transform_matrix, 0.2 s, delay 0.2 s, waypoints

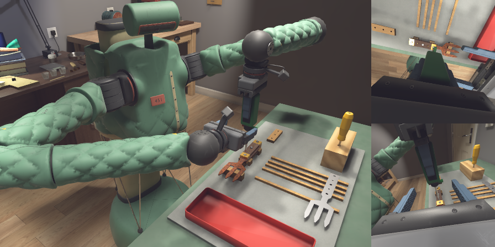R 598 -80 195, -16 97 -17, 99 16 0, 90. L 586 -9 220, 0 0 -100, 16 -99 0, 42. Camera 1024 -715 625, -63 60 -49, 69 72 0
right matrix: -0.031 0.987 -0.160 0.598 0.167 0.163 0.972 -0.080 0.985 0.004 -0.170 0.195; gripper: 0.090
left matrix: 0.987 0.163 0.001 0.586 0.163 -0.987 0.002 -0.009 0.001 -0.002 -1.000 0.220; gripper: 0.042

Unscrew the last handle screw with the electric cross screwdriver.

right matrix: -0.028 0.986 -0.167 0.599 0.174 0.169 0.970 -0.081 0.984 -0.002 -0.176 0.194
left matrix: 0.987 0.162 0.001 0.586 0.162 -0.987 0.003 -0.010 0.001 -0.003 -1.000 0.219; gripper: 0.032
